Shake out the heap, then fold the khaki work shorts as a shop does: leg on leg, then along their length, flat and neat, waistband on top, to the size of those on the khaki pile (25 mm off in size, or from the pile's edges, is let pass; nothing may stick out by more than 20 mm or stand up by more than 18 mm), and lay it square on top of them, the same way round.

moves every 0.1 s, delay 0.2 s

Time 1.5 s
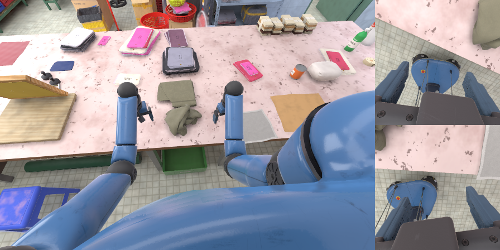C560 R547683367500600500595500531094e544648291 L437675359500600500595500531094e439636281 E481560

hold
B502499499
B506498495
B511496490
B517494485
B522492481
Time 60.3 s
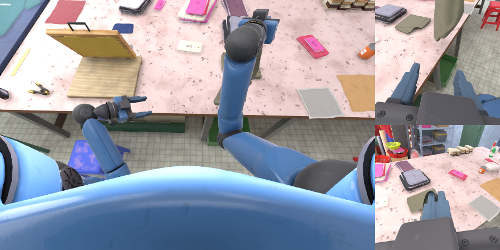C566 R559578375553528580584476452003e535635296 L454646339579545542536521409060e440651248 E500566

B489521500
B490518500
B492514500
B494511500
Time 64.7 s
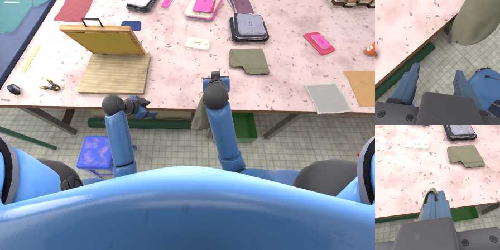C566 R528631364518556581597479493003e543650261 L452668348539582542559512420060e441651250 E500566

R500498499
R500498499
hold
hold
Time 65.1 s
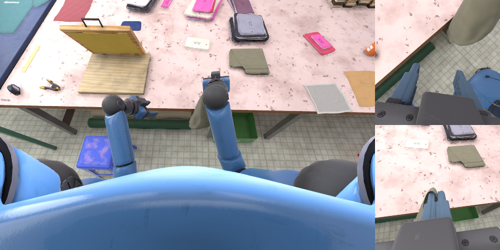C566 R528631364518556581597479493003e543650261 L452668348539582542559512420060e441651250 E500566

hold
L501499500
hold
hold
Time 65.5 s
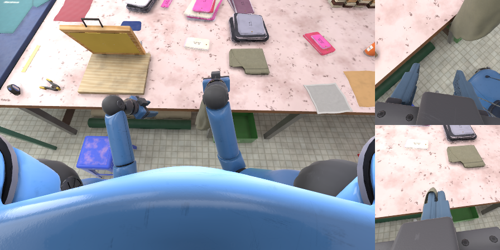C566 R528631364518556581597479493003e543650261 L452668348539582542559512420060e441651251 E500566

hold
hold
hold
hold
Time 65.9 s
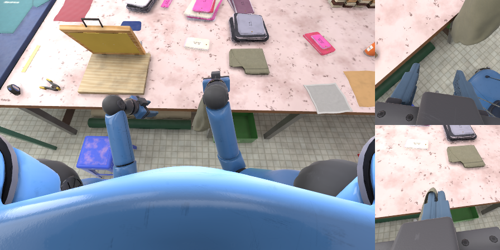C566 R528631364518556581597479493003e543650261 L453668348539582542559512420060e441651251 E500566

hold
hold
hold
hold
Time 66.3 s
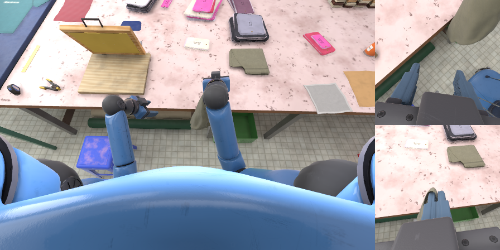C566 R528631364518556581597479493003e543650261 L453668348539582542559512420060e441651251 E500566

hold
B503500500
B507500500
B511500500
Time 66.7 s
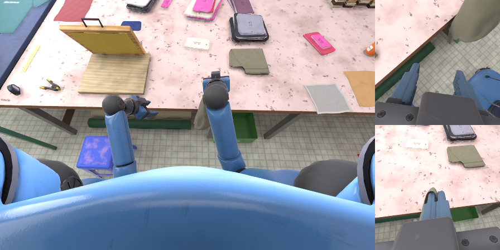C566 R528631364518556581597479493003e543650262 L453668348539582542559512420060e441651251 E500566

B515499500
B519499500
B523499500
B526499500
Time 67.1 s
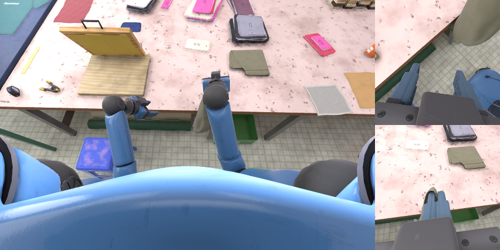C566 R528631364518556581597479493003e543650263 L453668348539582542559512420060e441651252 E500566

B529499500
R500499500 B532499500
B534499500
B535499500
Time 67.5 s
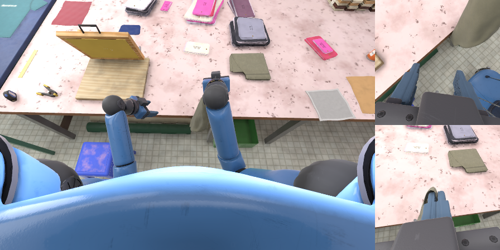C566 R528631364518556581597479493003e543650262 L453668348539582542559512420060e441651251 E500566

B537499500
B538499500
B539499500
B539498500
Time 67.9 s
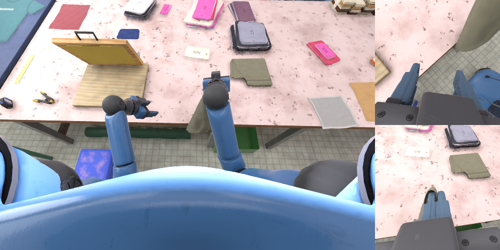C566 R528631364518556581597479493003e543650264 L453668348539582542559512420060e441651253 E500566

B538498500
B537499500
B536499499
B534499499
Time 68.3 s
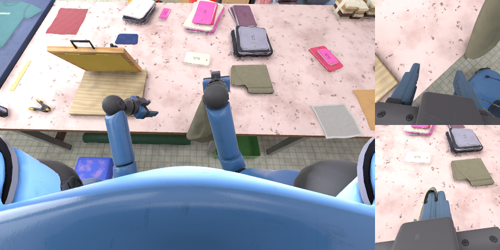C566 R528631364518556581597479493003e543650263 L453668348539582542559512420060e441651252 E500566

B532499500
B530499501
B527499500
B523499500
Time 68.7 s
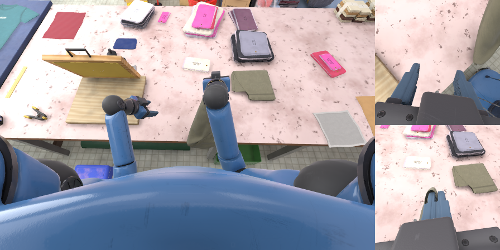C566 R528631364518556581597479493003e543650263 L453668348539582542559512420060e441651252 E500566

B520499500
B517499500
B512500500
B508500500
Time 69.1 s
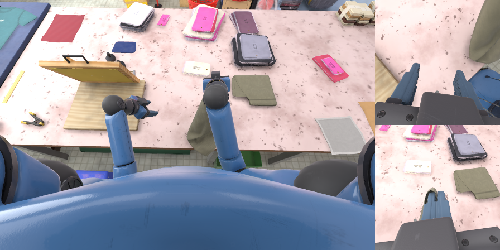C566 R528631364518556581597479493003e543650262 L453668348539582542559512420060e441651251 E500566

hold
hold
hold
L500499498
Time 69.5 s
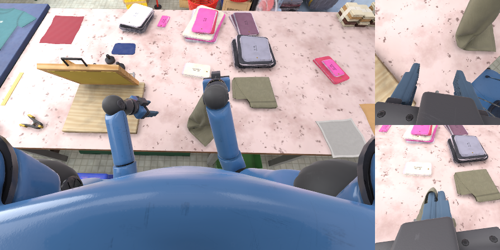C566 R528631364518556581597479493003e543650261 L453668348539582542559512420060e441651250 E500566

hold
hold
hold
hold
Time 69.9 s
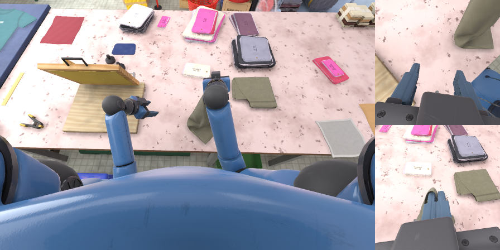C566 R528631364518556581597479493003e543650262 L453668348539582542559512420060e441651251 E500566

hold
hold
hold
R501504504
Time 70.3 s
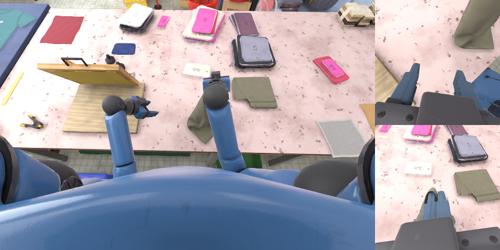C566 R528631364518556581597479493003e543650261 L453668348539582542559512420060e441651250 E500566

R501509509
R502515514
R503520519
R504526522
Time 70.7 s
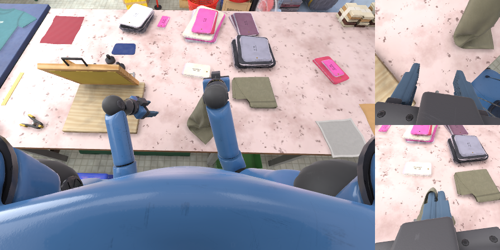C566 R528634367518556581597479493003e543650262 L453668348539582542559512420060e441651251 E500566

R504529524
R504531525
R504531524
R504532524
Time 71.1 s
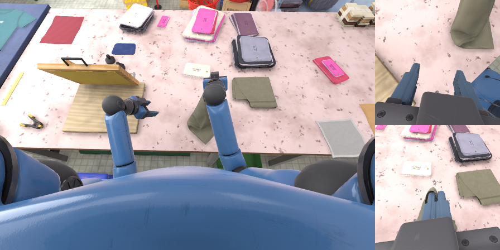C566 R530646377518556581597479493003e544649263 L453668348539582542559512420060e441651251 E500566

R504532523
R504533522
R504533521
R504534521499499500500
